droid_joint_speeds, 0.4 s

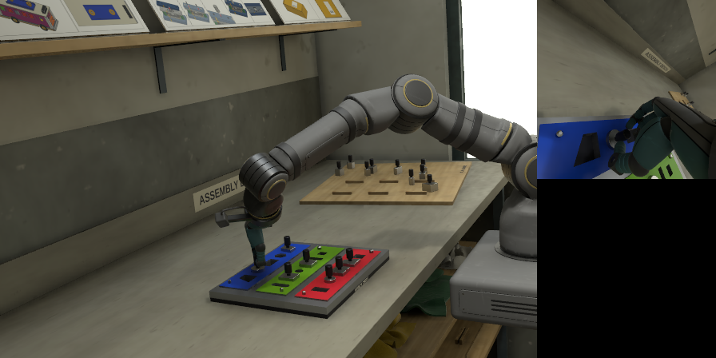R joints -24 53 39 67 -68 88 119, 497 289 37, 2 -4 -100, 64 -76 4, 13, tips 14 21 91, 14 57 92, 6 37 61. Torso joints 442. Base. Camera -129 1218 433, 52 -83 -21, -85 -51 -10

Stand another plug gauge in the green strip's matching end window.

[0.39, -0.38, 0.03, 0.42, 0.09, -0.19, -0.17, 0.84, 0.000, 0.000, 0.000, 0.000, 0.000, 0.000, 0.000, 0.000, 0.000, 0.000, 0.000, 0.000, 0.000]
